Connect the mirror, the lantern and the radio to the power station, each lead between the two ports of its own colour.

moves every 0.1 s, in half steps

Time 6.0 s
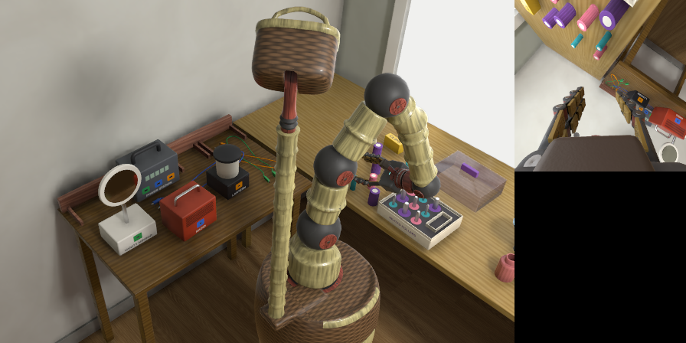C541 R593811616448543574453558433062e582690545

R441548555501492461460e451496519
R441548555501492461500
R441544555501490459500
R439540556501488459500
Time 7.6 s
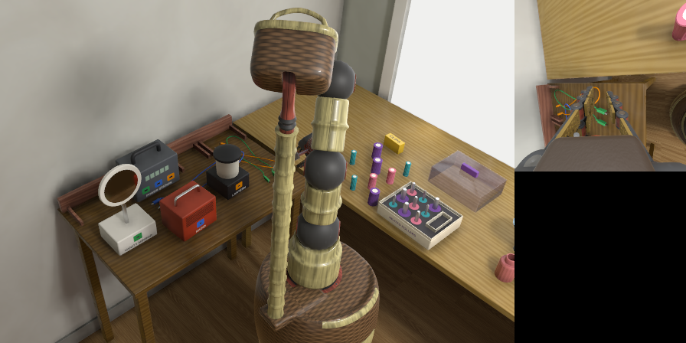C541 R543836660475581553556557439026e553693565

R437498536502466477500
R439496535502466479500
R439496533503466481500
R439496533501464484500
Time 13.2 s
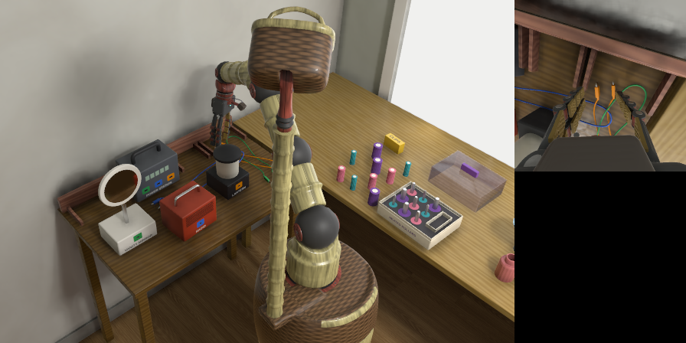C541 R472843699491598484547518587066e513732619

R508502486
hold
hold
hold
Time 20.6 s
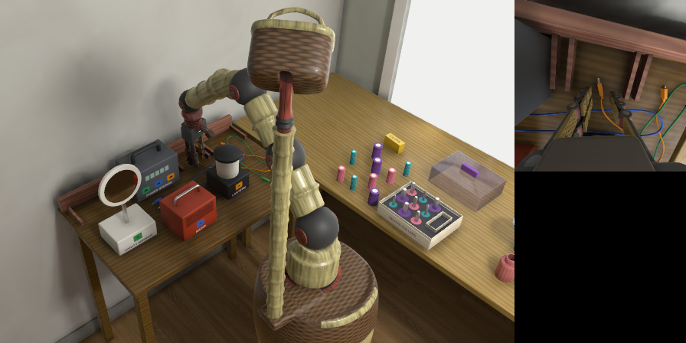C541 R449848675505599510557489581036e499719599

R499486492525486483500
R496480489527484483500
R494478487527484483500
R494480489525486483500
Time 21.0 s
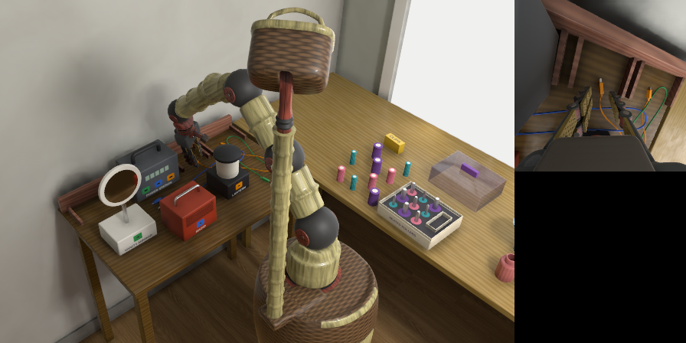C541 R448845673514595529545468583036e495716591

R499488492514492487500
R502494498505496495500
hold
R504498499
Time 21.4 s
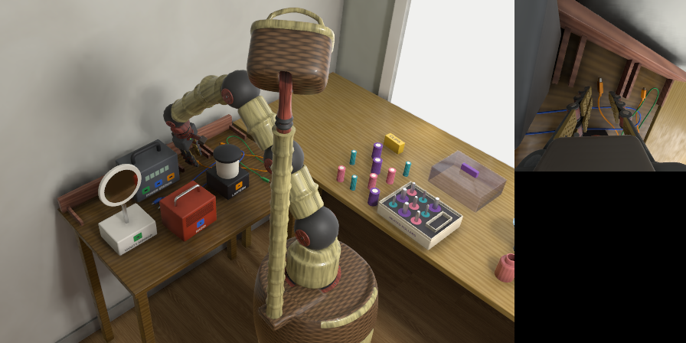C541 R448844673517593533542463583036e493715588

hold
hold
R505504493500500500482
R508510488
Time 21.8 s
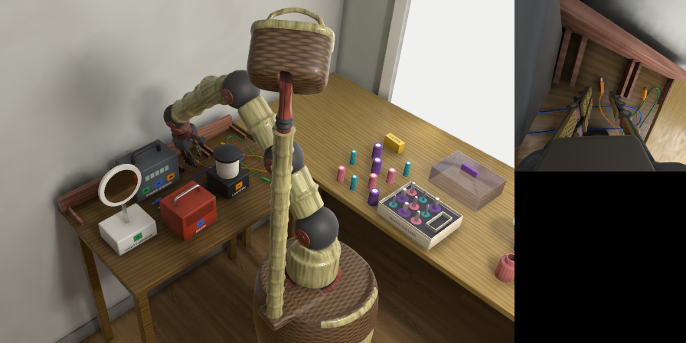C541 R448845672517593533542463583036e493715588

R507514493
R500510502
R499508506
R501506506
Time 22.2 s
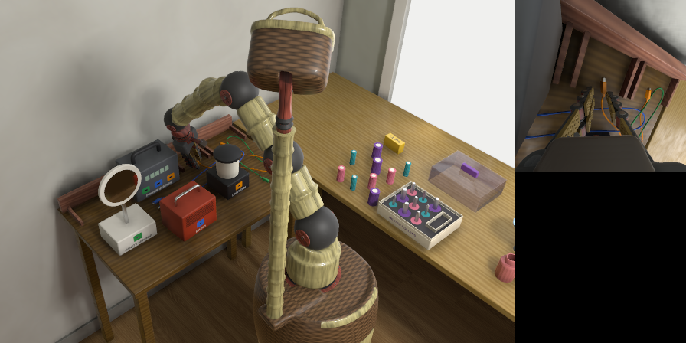C541 R448848672517593533542463583022e492716589

hold
hold
hold
hold
R500500502
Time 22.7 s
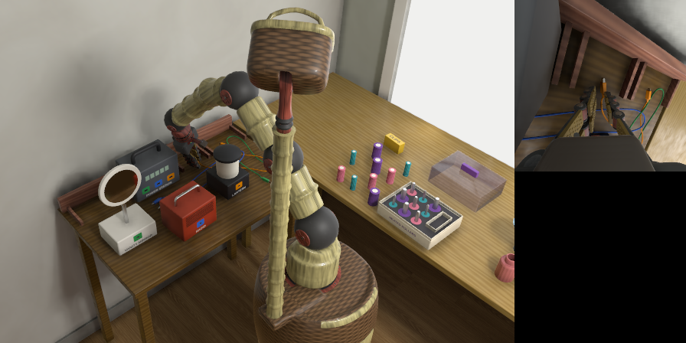C541 R448848672517593533542463583018e492717589

R499504506
R501504504
R502502502
hold
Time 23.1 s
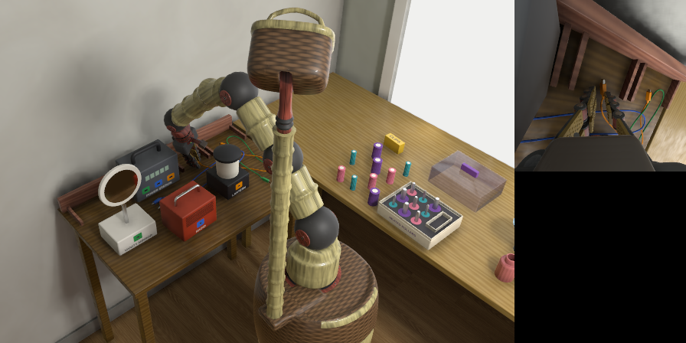C541 R447849673517593533542463583018e492717590

hold
R502500502
R505498503
R505500505
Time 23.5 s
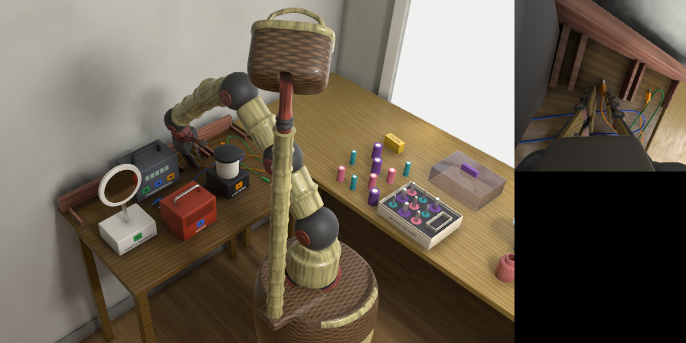C541 R448849673517593534542462583018e492718590

R507500507
R508500509
R508502511
R507504507
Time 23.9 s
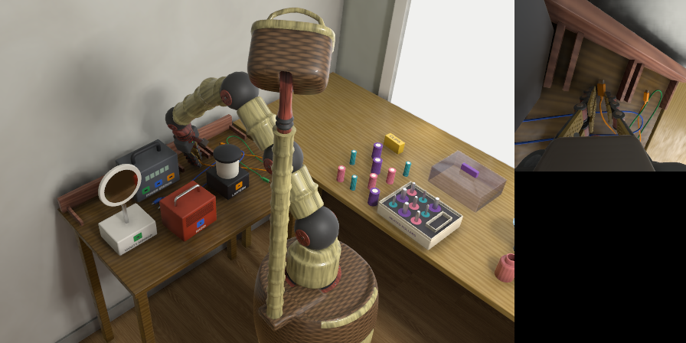C541 R449849675517593534542462583018e492718591

R505506503
R504506501
R504508501
R504508501492500503500
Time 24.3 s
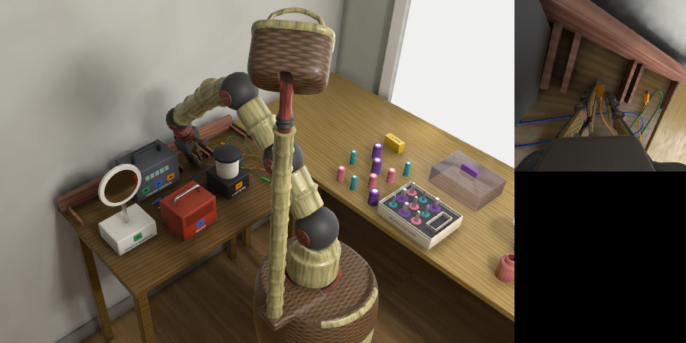C541 R449850676517593533542463583018e492719592

R505504503485500507495
R507502505481500509500
R507500505480500512497
R505500503478500512500
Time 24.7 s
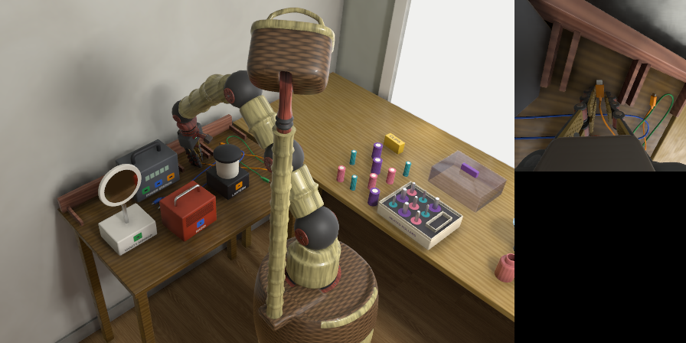C541 R449851677510597521544477587017e495719595

R503500504477500510500
R505504503472500513497
R505506503468500516492
R505508503478500512492
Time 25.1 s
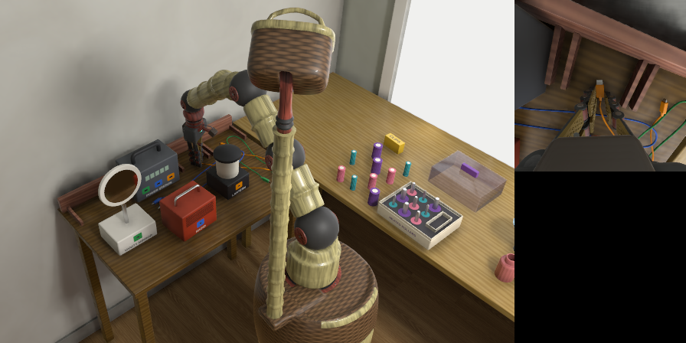C541 R450851677501600501545499589017e498723602

R502508502491500506492
R502508500
hold
hold
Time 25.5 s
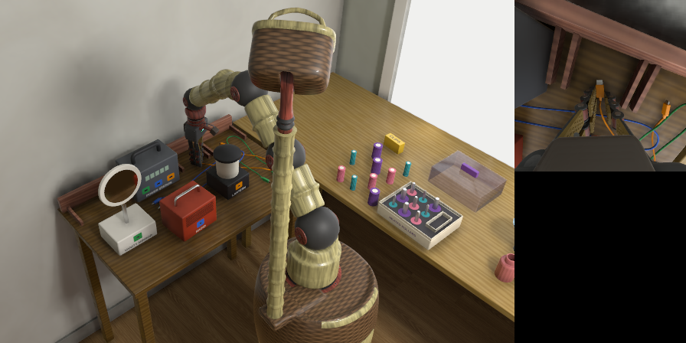C541 R450851677499600500545501589016e499724604

hold
hold
R501476486505504503500
R499446470509510506500
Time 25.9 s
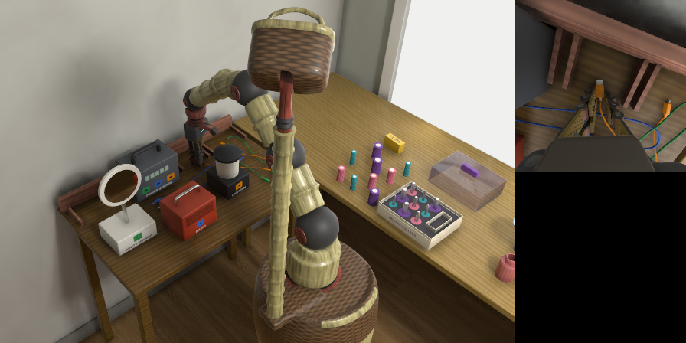C541 R450850676498600501546500589016e499723603

R496422442517516515500
R496424419520520521500
R494434408518524523500e537416412
R494446408514524522500e532432419
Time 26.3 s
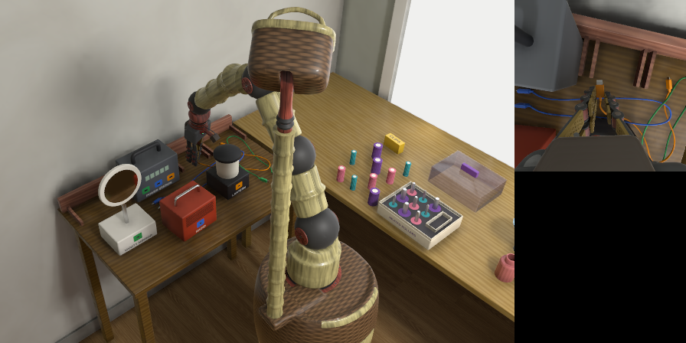C541 R448835660485598516559496580016e508705585

R493466404498524513500e520456440
R494492397482520501500e500484465
R479516406470516489500e471512497
R463534421465510484500e445534524
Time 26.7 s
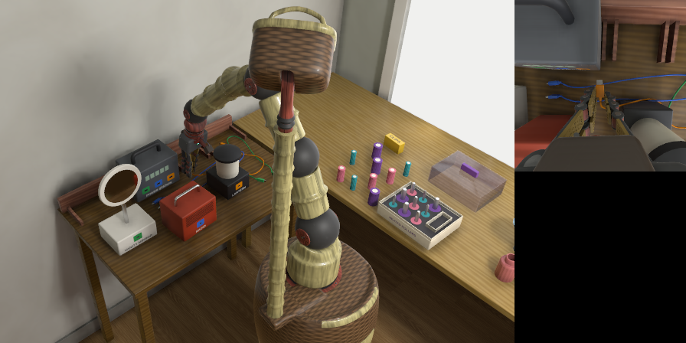C541 R444835641488599507570504571016e509698575

R453544452469508485500e434550542
R454542480478508492500e441552545
R473526495487506496500e463538531
R492506499e485520517
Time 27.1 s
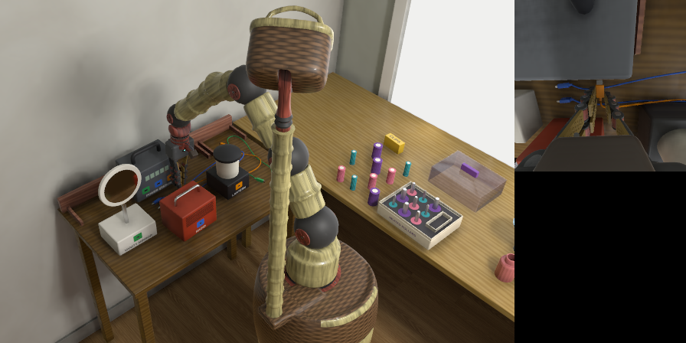C541 R436843636494600494573508567016e498707582

Re495508507
hold
hold
hold
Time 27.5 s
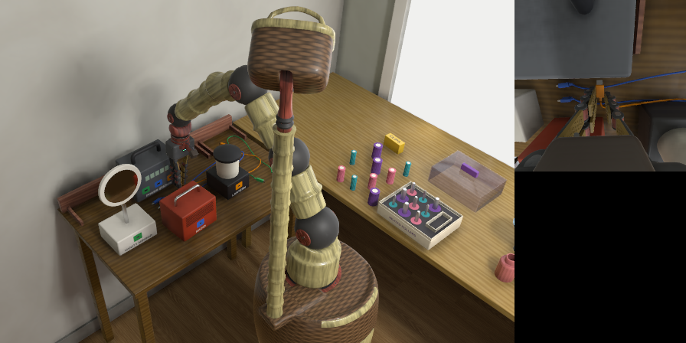C541 R436842636494600494573509567016e498707582

R500498502
R501498504
hold
hold
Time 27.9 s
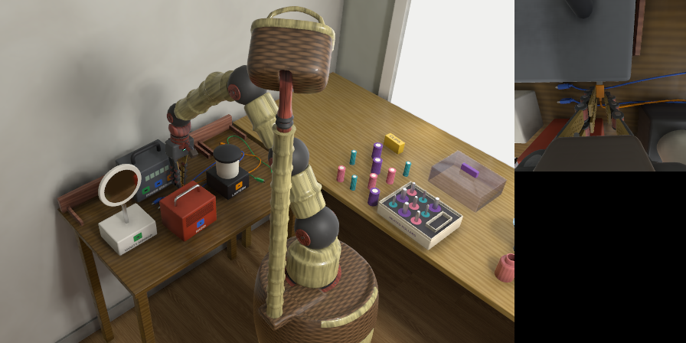C541 R436843637494600494573509567016e498707582

hold
R495498507
R486498515
R485498517
R488496514
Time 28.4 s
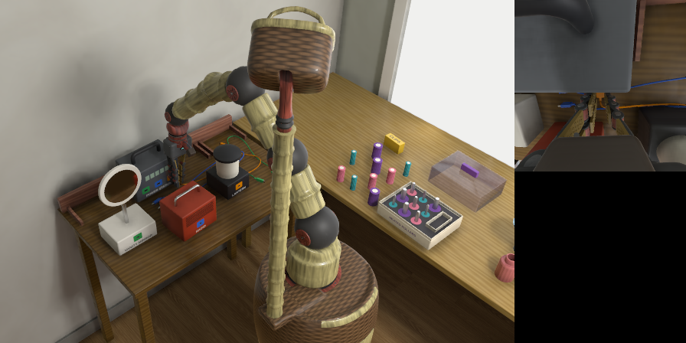C541 R434843639494600494573509567016e497709584

R494494509
R495494507
R495498507499500504500
R496498509
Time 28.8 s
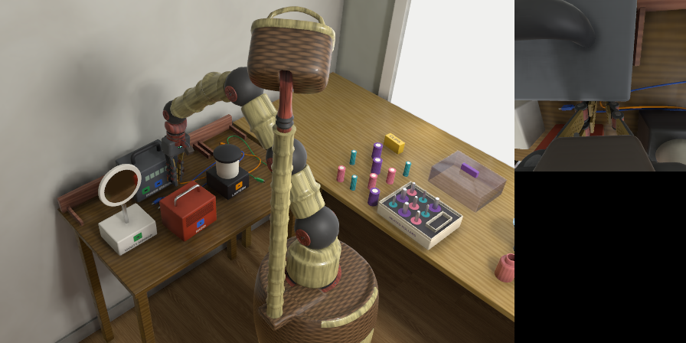C541 R433843641494600493573509568016e496710585

R494498509502502502500
R490498512506502497500
R488498512504500499500
R490496512501500504500
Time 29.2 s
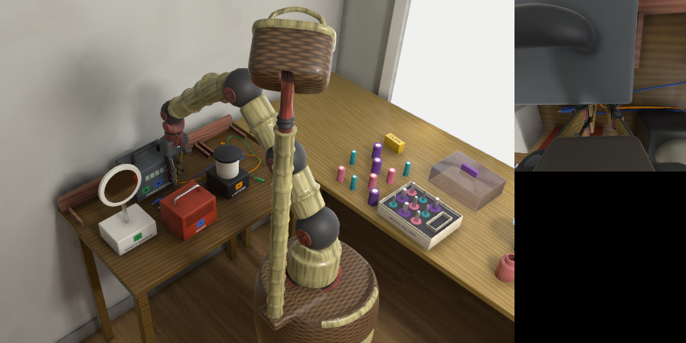C541 R431843642496600495574507567016e494711585

R494496509
R494496511501500504500
hold
hold
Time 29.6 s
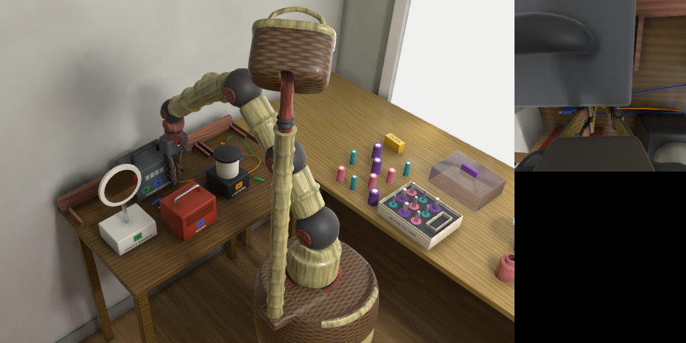C541 R431843643495600494573508568016e494712586

hold
R493498507
R492498510
hold
hold
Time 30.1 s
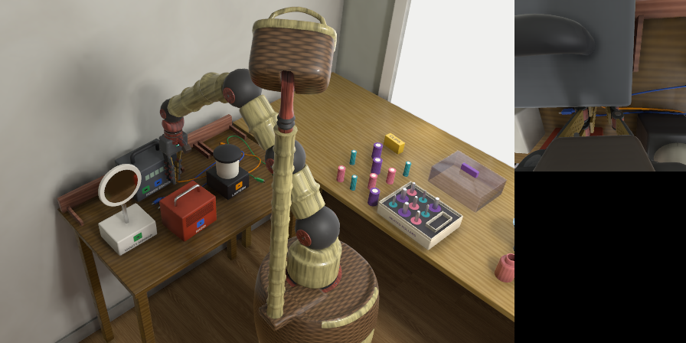C541 R431843643495600494573508567016e494713586

R493498507
hold
R495498507
R498498502
R502498500
R504498497
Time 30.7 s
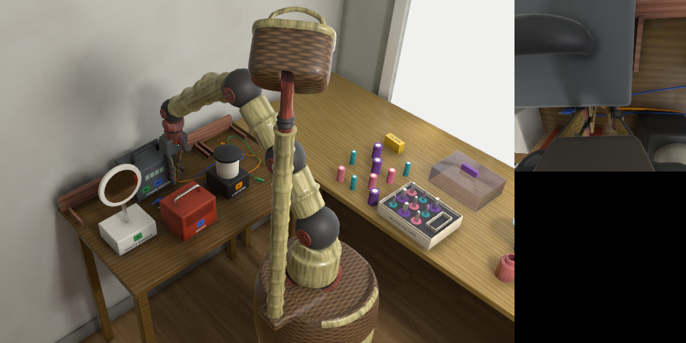C541 R431843643495600494573508568016e494712586

hold
hold
R498498502
R497498505498500502515
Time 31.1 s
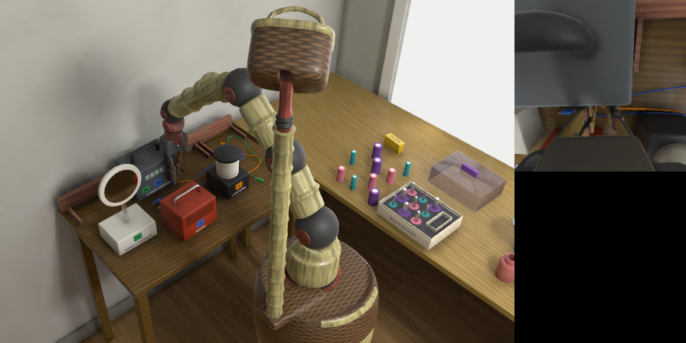C541 R431843643495600495573508568016e494712586

hold
hold
R498498502
hold
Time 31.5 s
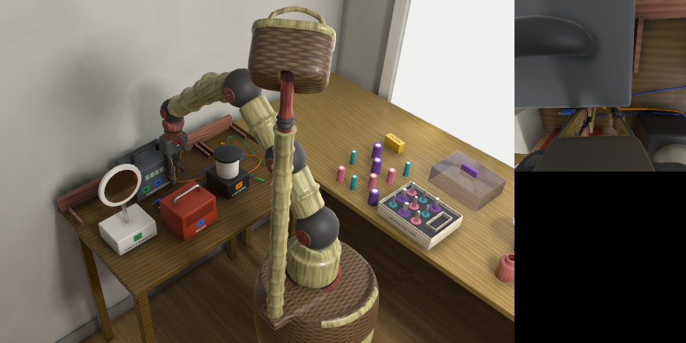C541 R430843644494600494573508568020e494712586

hold
hold
hold
hold
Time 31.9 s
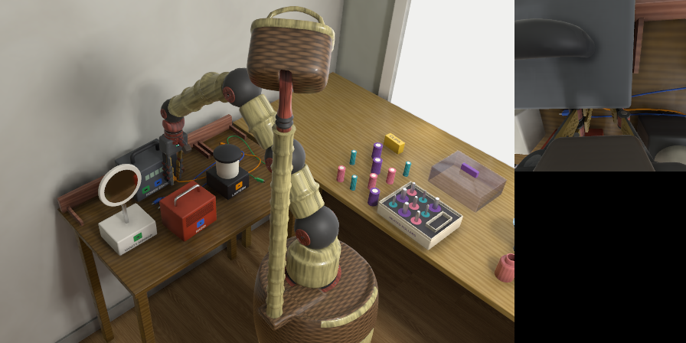C541 R430843644494600494573509568031e494712586

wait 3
R504494499
hold
hold
R504498497
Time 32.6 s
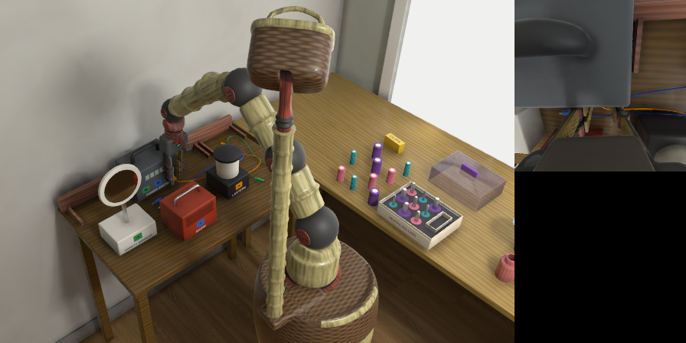C541 R430843644494600494573509568031e495712586

hold
R504492497
R508470497
R514450498502498502500
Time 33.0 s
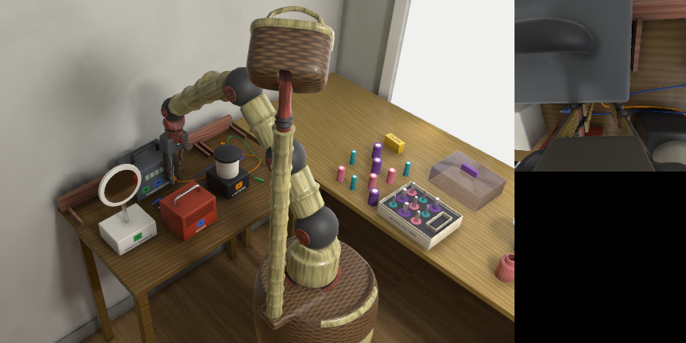C541 R431840643494600494573509568031e495711585

R521446504507488505500
R528460511513476506500
R532474521520472509500
R536482528524472510500
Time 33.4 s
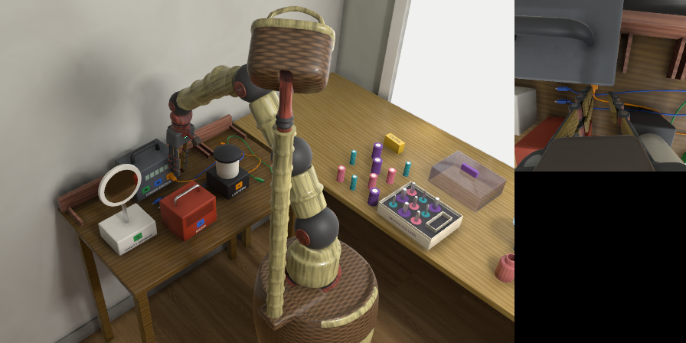C541 R436833646489599503561504579031e502704580

R537486536526474510500
R538488540528476509500
R538490544530476509500
R539488546530476507500
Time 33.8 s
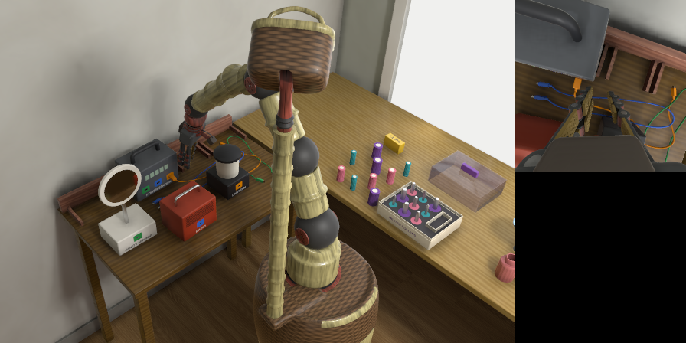C541 R444831655480596520546491588031e510699577

R537488550529474505500
R534488555529474503500
R533488561528474499500
R534488567526474495500
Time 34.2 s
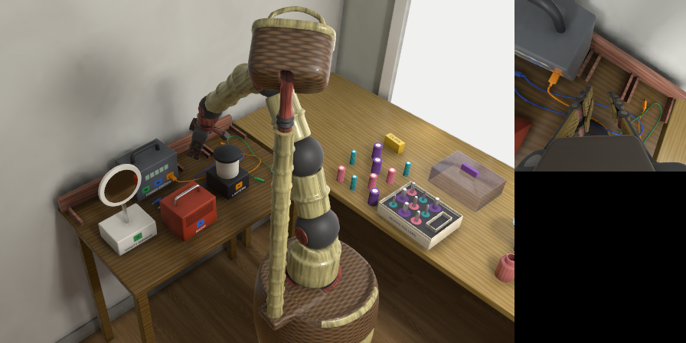C541 R450829666474590534529473592031e515698577

R533490571523472492500
R532490576523470490500
R532494578518470487500
R536498577513470483500
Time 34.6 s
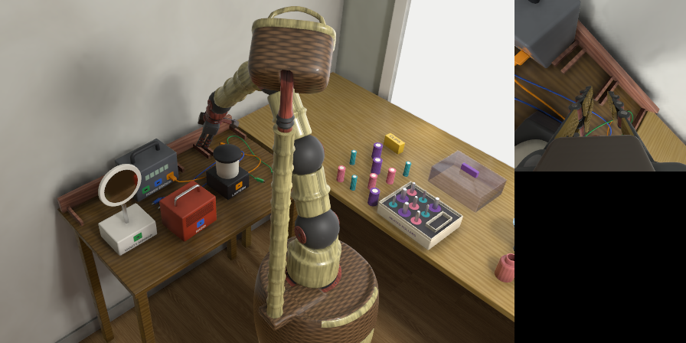C541 R457828682474588541507460591031e517700582

R538502574509470480500
R539508570504468479500
R536510567498468478500
R538514562494470477500
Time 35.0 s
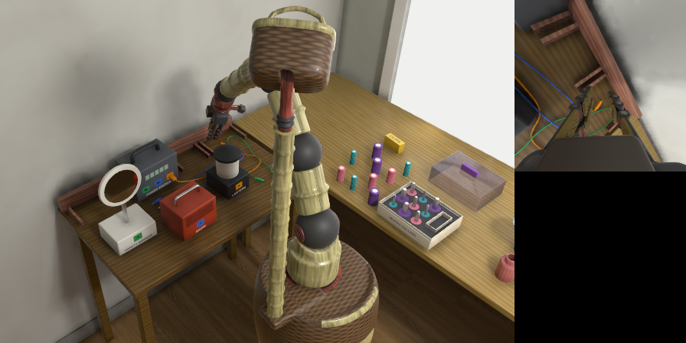C541 R464830696478591536480460590031e517705592

R535516559490472477500
R532520553488472480500
R532522551484472480500
R529522548484472480500
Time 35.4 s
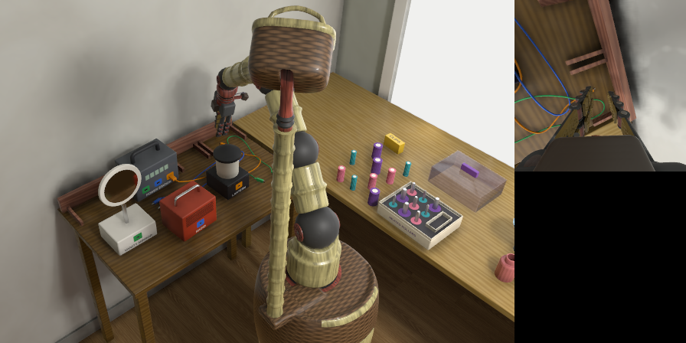C541 R471835708487597522457474587031e516715605

R529524546483472483500
R526524542483472483500
R526526540483472485500
R523526537483470487500
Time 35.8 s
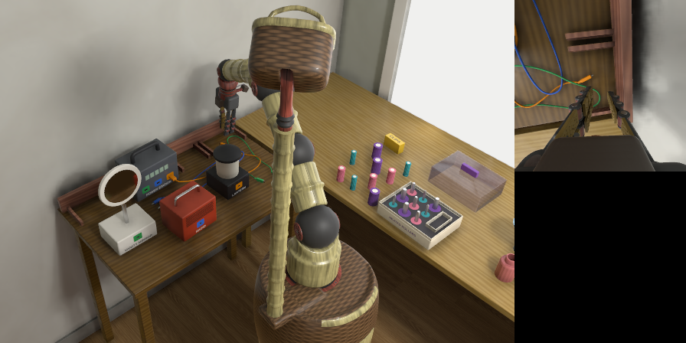C541 R476841717495600507438491578031e514730618

R519530527486468488500
R514528520490468492500
R508518509495480495500
R502504502498492498500
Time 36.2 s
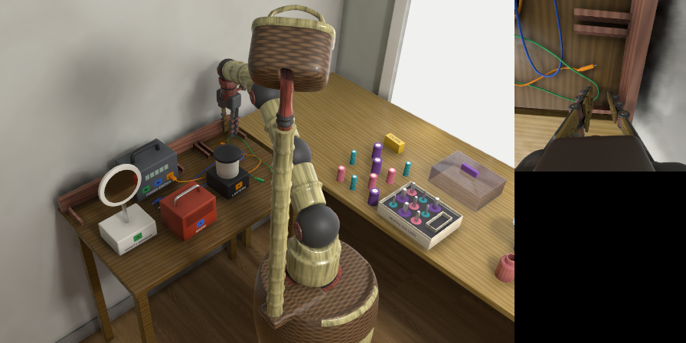C541 R479847721500600499425500566031e513743626

hold
hold
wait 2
R497496496
R497496496
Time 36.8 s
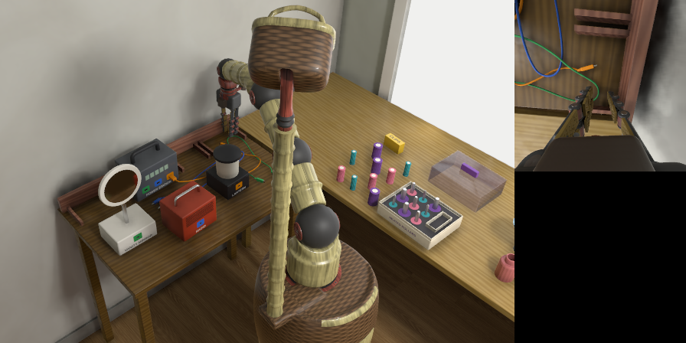C541 R479846721500600499425500566031e513744626

R497496496
hold
hold
hold
R501504496502510500487
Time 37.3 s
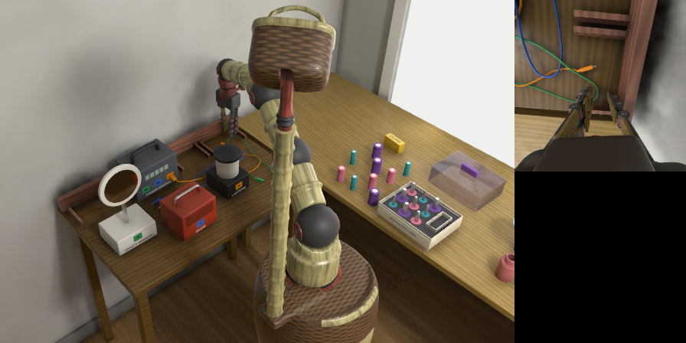C541 R478846721500600499425500566031e513744626

R501512496502520500500
R503516493500524500500
R501516496500522500500
R501514496500514500500
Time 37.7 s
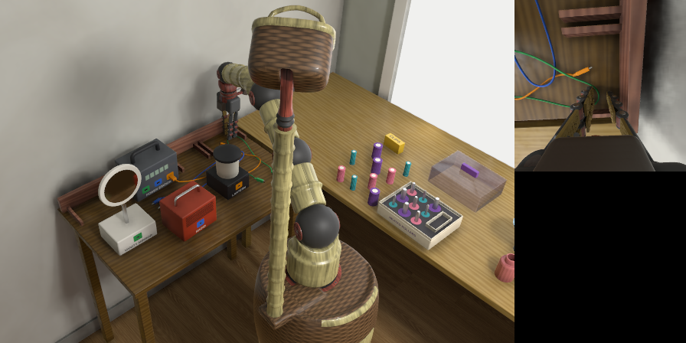C541 R479850720500600500437500577024e513744626

R501512496500506500500
hold
hold
R502504498500500500482
hold
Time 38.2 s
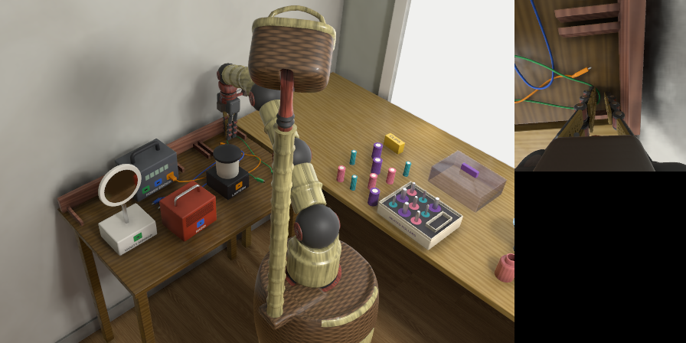C541 R479851720500600500438500578018e513745627

hold
hold
hold
hold
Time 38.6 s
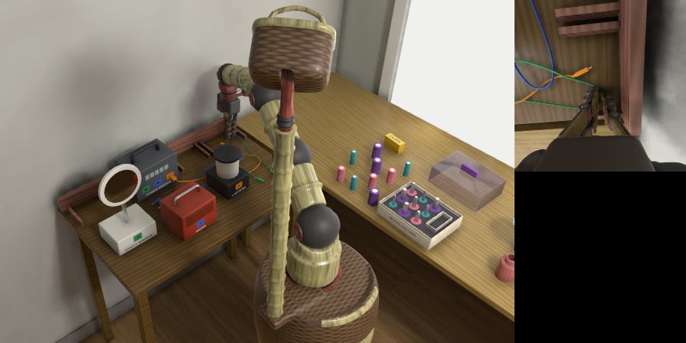C541 R479851720500600500438500578004e513745627

hold
R499500496
hold
hold
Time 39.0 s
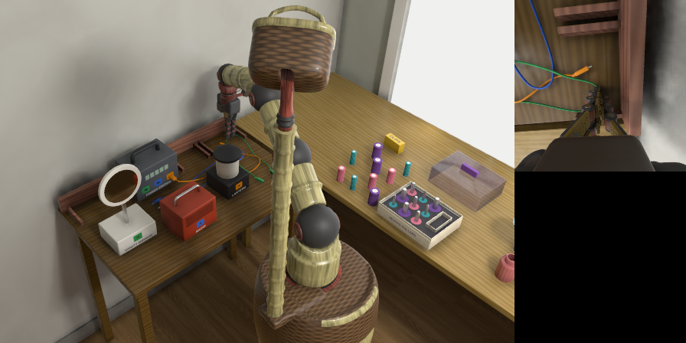C541 R479852720500600500438500578000e513745627

hold
hold
hold
hold
R503496493500500500516
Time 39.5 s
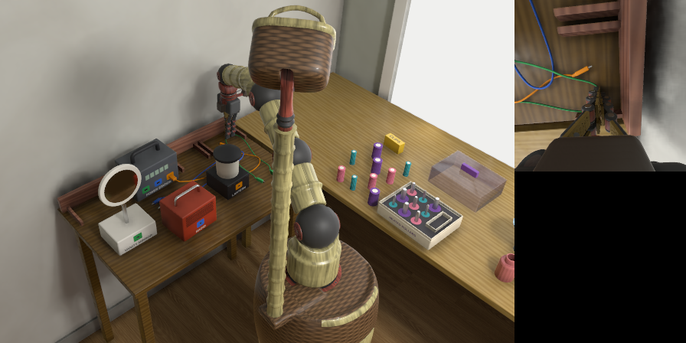C541 R479852720500600500438500578000e513745627

R504496489
R504498491
R501502494
hold
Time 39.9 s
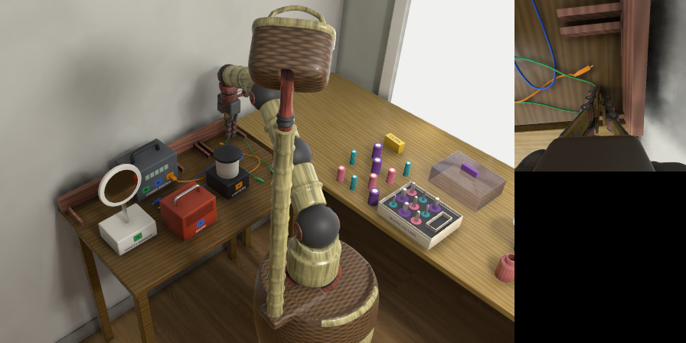C541 R479851719500600500438500578005e513744626

hold
R501504496
hold
hold
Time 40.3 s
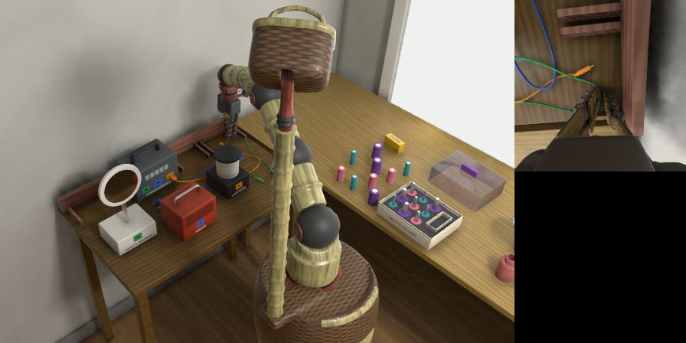C541 R479851719500600500438500578015e513744626

hold
R500504498500500500484
hold
R502506498
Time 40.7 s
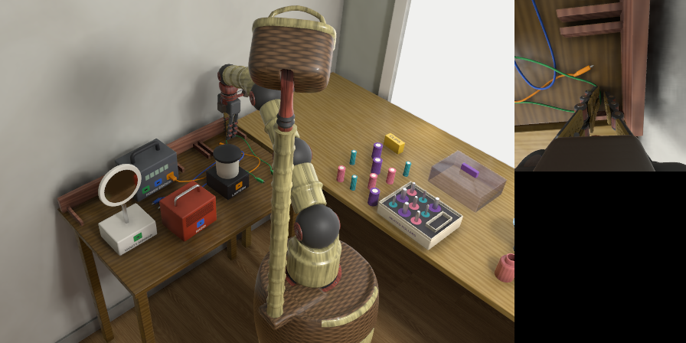C541 R479852719500600500438500578015e513744626

R501506496
hold
hold
hold
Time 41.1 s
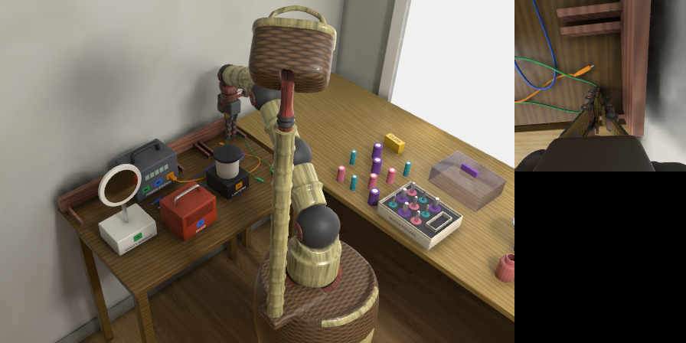C541 R479852719500600500438500578000e513744626

hold
hold
R505476495504502501500
R511448494507504503500
